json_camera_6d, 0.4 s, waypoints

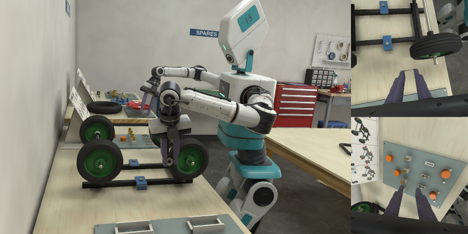R -179 -27 1775, -28 94 -20, 86 34 38, 34. L -19 150 1049, -1 85 53, 96 -14 24, 26. Base. Camera 533, 8 -97 -22
{"right": {"position": [-0.179, -0.027, 1.775], "rotation": [-0.424, 0.064, 0.903, 0.860, 0.341, 0.380], "gripper": 0.034}, "left": {"position": [-0.019, 0.150, 1.049], "rotation": [-0.280, -0.511, 0.813, 0.960, -0.144, 0.240], "gripper": 0.026}, "base": [0.000, 0.000, 0.000]}

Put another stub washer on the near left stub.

{"right": {"position": [-0.179, -0.027, 1.775], "rotation": [-0.424, 0.063, 0.904, 0.860, 0.340, 0.380], "gripper": 0.034}, "left": {"position": [0.062, 0.170, 1.040], "rotation": [-0.285, -0.514, 0.809, 0.958, -0.161, 0.236], "gripper": 0.000}, "base": [0.000, 0.000, 0.000]}
